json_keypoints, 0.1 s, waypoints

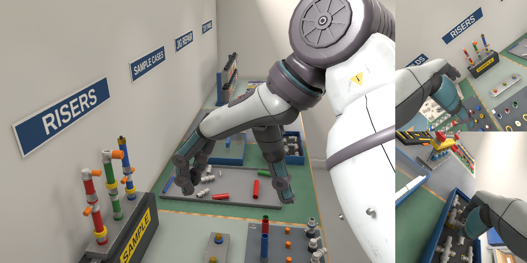R 603 -528 51, -24 -2 -97, -1 -100 2, 3, tips 22 41 153, 24 75 155, 9 55 83. L 584 418 445, 0 0 -100, -100 0 0, 119, tips 22 14 152, 30 -130 154, 6 -130 154. Base. Camera 494 798 714, 33 -85 -41, -94 -33 -6
{"right": {"points": [632.2, -525.5, 167.7, 603.3, -516.2, 51.1, 603.0, -539.1, 51.6], "thumb": [21.9, 41.4, 153.2], "index": [23.8, 74.7, 155.0], "middle": [9.0, 54.6, 82.8]}, "left": {"points": [584.0, 418.6, 564.8, 514.8, 418.2, 444.7, 653.8, 418.3, 445.0], "thumb": [21.5, 13.7, 151.9], "index": [29.9, -129.7, 153.6], "middle": [5.8, -130.2, 154.5]}, "base": [0.0, 0.0, 0.000]}

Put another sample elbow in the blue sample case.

{"right": {"points": [630.9, -526.0, 155.1, 601.6, -517.3, 38.6, 601.3, -538.3, 39.0], "thumb": [22.4, 45.4, 152.1], "index": [24.1, 71.1, 154.0], "middle": [8.9, 54.5, 84.2]}, "left": {"points": [583.6, 418.2, 564.9, 514.0, 418.2, 445.0, 653.0, 418.2, 444.9]}, "base": [0.1, -0.5, 0.000]}
